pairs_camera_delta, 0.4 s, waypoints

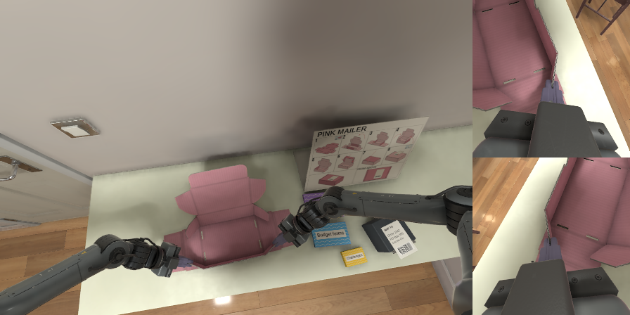R 153 314 818, -48 64 59, -67 -71 22, 2. L -174 378 791, 59 44 68, -31 90 -30, 2. Base. Head -12 68. Camera 927, 0 -38 -92

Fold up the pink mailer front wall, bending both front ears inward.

R: position x=-25 y=-11 z=-3 rotation rx=+7.6 ry=-8.6 rz=-26.6 grip=-1 | L: position x=+18 y=-20 z=+1 rotation rx=+6.2 ry=+5.7 rz=+27.7 grip=-1 | base forward=+0 left=+0 turn_left=+0.0
